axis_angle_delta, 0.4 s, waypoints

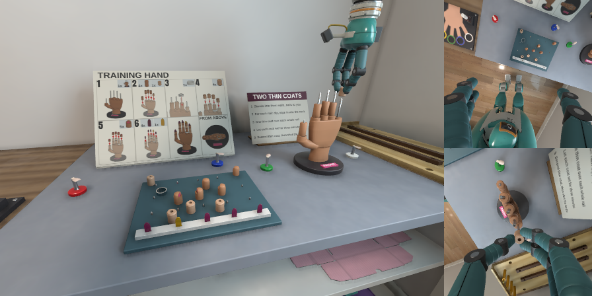R 496 -572 226, 4 -2 -100, 84 -55 5, 6, tips 0 -13 145, 12 11 146, -12 10 146. L 435 -66 406, 0 0 -100, 0 -100 0, 126, tips 0 75 145, 12 -74 147, -12 -74 147. Base. Head -28 22. Camera 189 -43 263, 82 -44 -38, -47 -88 0

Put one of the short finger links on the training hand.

right position: 0.0 -0.1 -1.7; rotation: 0.92 -0.37 -0.09 0.4; gripper: 0.0; thumb: 0.0 0.9 -0.4; index: 0.0 -0.9 -0.4; middle: 0.0 -0.6 -0.2
left position: 0.0 0.0 0.0
base: 0.0 0.0 0.0
head: -0.1 -0.1
